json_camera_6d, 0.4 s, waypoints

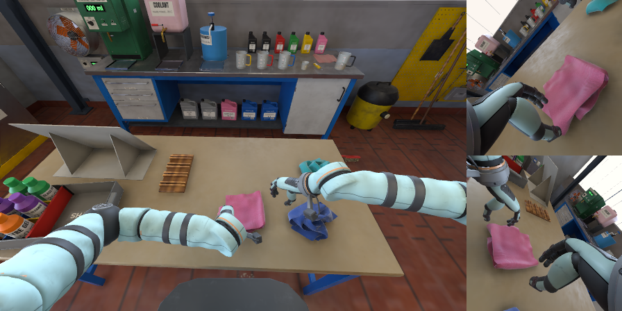R 151 136 564, 0 69 72, -69 -52 50, 30, tips 13 18 105, 18 61 105, 3 61 105. L -14 229 594, 0 69 72, 11 72 -69, 47, tips 12 -9 104, 18 -69 105, 3 -69 105. Base. Head 0 45. Camera 1503, 0 -69 -72
{"right": {"position": [0.151, 0.136, 0.564], "rotation": [-0.721, 0.501, -0.480, -0.693, -0.523, 0.496], "gripper": 0.030, "thumb": [0.013, 0.018, 0.105], "index": [0.018, 0.061, 0.105], "middle": [0.003, 0.061, 0.105]}, "left": {"position": [-0.014, 0.229, 0.594], "rotation": [0.994, -0.078, 0.080, 0.112, 0.715, -0.690], "gripper": 0.047, "thumb": [0.012, -0.009, 0.104], "index": [0.018, -0.069, 0.105], "middle": [0.003, -0.069, 0.105]}, "base": [0.000, 0.000, 0.000], "head": [0.002, 0.785]}

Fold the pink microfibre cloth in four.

{"right": {"position": [0.151, 0.136, 0.564], "rotation": [-0.721, 0.501, -0.480, -0.693, -0.522, 0.496], "gripper": 0.030, "thumb": [0.013, 0.017, 0.104], "index": [0.018, 0.060, 0.105], "middle": [0.003, 0.061, 0.105]}, "left": {"position": [-0.013, 0.263, 0.625], "rotation": [0.993, -0.084, 0.084, 0.118, 0.714, -0.690], "gripper": 0.048, "thumb": [0.012, -0.009, 0.104], "index": [0.018, -0.069, 0.105], "middle": [0.003, -0.069, 0.105]}, "base": [0.000, 0.000, 0.000], "head": [0.001, 0.785]}
